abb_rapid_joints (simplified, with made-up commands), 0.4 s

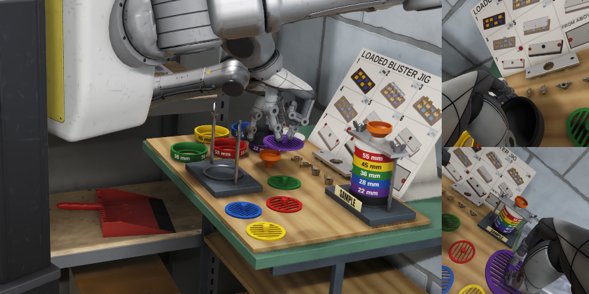R joints 90 59 -91 145 -124 95 -51, 416 -189 222, 1 1 -100, 92 -38 0, 2, tips 16 37 134, 19 61 135, 7 48 68, -11 46 60. L joints 39 19 -49 102 9 -94 64, 652 53 110, 0 1 -100, -100 -9 -1, 87, tips 10 0 134, 25 -102 136, 7 -104 135, -11 -101 131. Torso joints 821. Base. Camera -668 -1013 685, 69 63 -34, 69 -72 6
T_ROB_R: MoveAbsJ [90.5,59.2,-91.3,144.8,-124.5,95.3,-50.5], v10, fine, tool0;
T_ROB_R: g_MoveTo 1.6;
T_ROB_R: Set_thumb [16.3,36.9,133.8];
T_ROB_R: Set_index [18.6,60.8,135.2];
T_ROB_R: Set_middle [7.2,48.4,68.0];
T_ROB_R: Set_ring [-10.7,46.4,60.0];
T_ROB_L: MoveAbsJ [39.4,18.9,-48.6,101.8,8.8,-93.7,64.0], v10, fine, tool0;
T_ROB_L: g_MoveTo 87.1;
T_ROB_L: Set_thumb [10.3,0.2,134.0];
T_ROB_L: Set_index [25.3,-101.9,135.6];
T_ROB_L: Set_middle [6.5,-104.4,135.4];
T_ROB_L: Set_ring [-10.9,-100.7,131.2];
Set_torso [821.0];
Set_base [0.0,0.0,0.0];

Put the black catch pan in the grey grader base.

T_ROB_R: MoveAbsJ [91.1,59.1,-91.7,144.3,-123.7,94.8,-50.7], v10, fine, tool0;
T_ROB_R: g_MoveTo 0.3;
T_ROB_R: Set_thumb [17.6,52.5,128.5];
T_ROB_R: Set_index [20.5,45.0,128.6];
T_ROB_R: Set_middle [7.1,47.9,68.3];
T_ROB_R: Set_ring [-10.7,46.2,60.2];
T_ROB_L: MoveAbsJ [31.5,20.9,-52.8,118.0,5.2,-99.1,63.1], v300, fine, tool0;
T_ROB_L: g_MoveTo 72.5;
T_ROB_L: Set_thumb [9.3,-17.8,134.1];
T_ROB_L: Set_index [23.9,-93.6,136.5];
T_ROB_L: Set_middle [6.4,-98.8,135.4];
T_ROB_L: Set_ring [-10.6,-97.6,131.3];
Set_base [-0.1,-0.1,0.0];
